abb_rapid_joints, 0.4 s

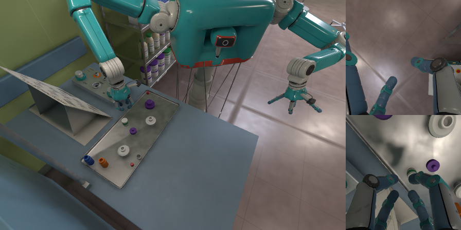R joints -6 121 -35 130 94 -39 60, 231 -493 969, 1 2 -100, 85 -53 0, 26, tips 0 -20 123, 20 0 123, 0 20 123, -20 0 123. L joints 57 56 -63 123 -125 103 25, 418 273 993, 27 28 -92, 66 -75 -3, 36, tips 0 25 124, 96 0 108, 0 -24 123, -96 0 108. Torso joints 539. Base. Camera 762 -400 1578, -57 16 -81, 22 98 3
T_ROB_R: MoveAbsJ [-5.6,121.1,-34.5,129.7,94.3,-39.5,59.5], vmax, fine, tool0;
T_ROB_R: g_MoveTo 26.4;
T_ROB_R: Set_thumb [0.0,-19.9,123.2];
T_ROB_R: Set_index [20.0,0.0,123.0];
T_ROB_R: Set_middle [0.0,19.9,123.2];
T_ROB_R: Set_ring [-19.9,0.0,122.9];
T_ROB_L: MoveAbsJ [57.3,56.0,-62.7,123.2,-124.7,102.8,24.6], vmax, fine, tool0;
T_ROB_L: g_MoveTo 35.6;
T_ROB_L: Set_thumb [0.0,24.9,123.6];
T_ROB_L: Set_index [96.5,0.0,108.3];
T_ROB_L: Set_middle [0.0,-24.1,123.4];
T_ROB_L: Set_ring [-96.3,0.0,108.4];
Set_torso [538.9];
Set_base [0.0,0.0,0.0];

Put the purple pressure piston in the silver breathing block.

T_ROB_R: MoveAbsJ [-3.9,102.5,-27.3,121.9,84.3,-56.0,57.6], vmax, fine, tool0;
T_ROB_R: g_MoveTo 26.8;
T_ROB_R: Set_thumb [0.0,-20.0,123.4];
T_ROB_R: Set_index [20.0,0.0,123.3];
T_ROB_R: Set_middle [0.0,20.3,123.3];
T_ROB_R: Set_ring [-20.3,0.0,123.1];
T_ROB_L: MoveAbsJ [57.2,56.0,-62.7,123.2,-124.7,102.8,24.5], vmax, fine, tool0;
T_ROB_L: g_MoveTo 36.2;
T_ROB_L: Set_index [96.0,0.0,108.6];
T_ROB_L: Set_middle [0.0,-24.9,123.5];
